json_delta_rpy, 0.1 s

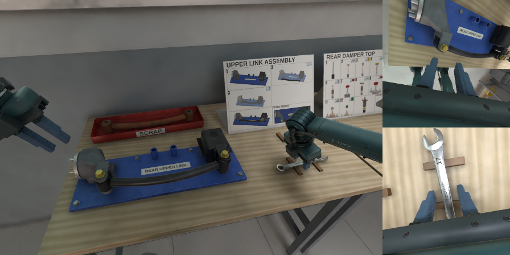R 472 -487 27, 4 -41 -91, -100 -9 0, 40. L 482 221 241, 6 -42 -90, 6 -90 43, 32. Base. Head -11 39. Camera 113 -17 537, 76 -15 -63, -20 -98 0

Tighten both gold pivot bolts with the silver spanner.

{"right": {"position": {"x": -0.3, "y": -0.4, "z": -1.6}}}
